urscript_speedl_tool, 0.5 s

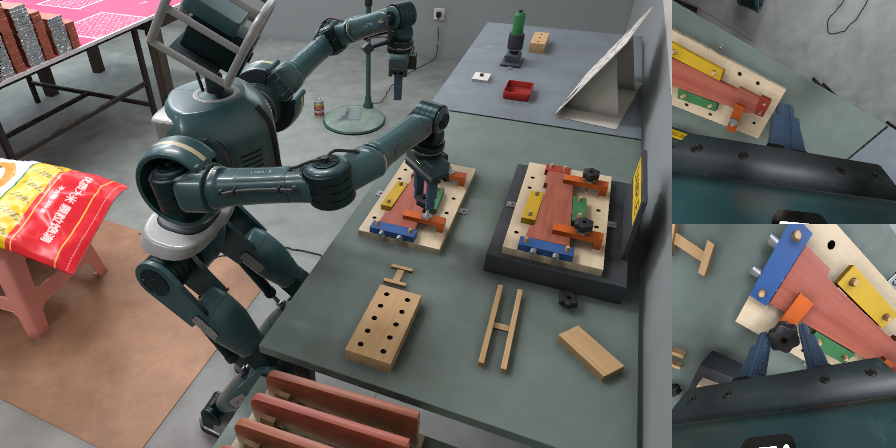R 181 724 1052, 0 100 1, -41 -1 91, 38. L 146 613 1387, 0 100 0, 15 0 99, 0. Base. Camera 1605, -2 60 80, 100 3 0

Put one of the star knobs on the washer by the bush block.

speedl(in_tool([-0.014, 0.010, 0.011, 0.00, 0.00, -0.03]), a=5) # right
rq_move(254) # right
speedl(in_tool([0.000, 0.000, 0.000, 0.00, 0.00, 0.00]), a=5) # left
rq_move(254) # left
set_base([0.000, 0.000, 0.000])
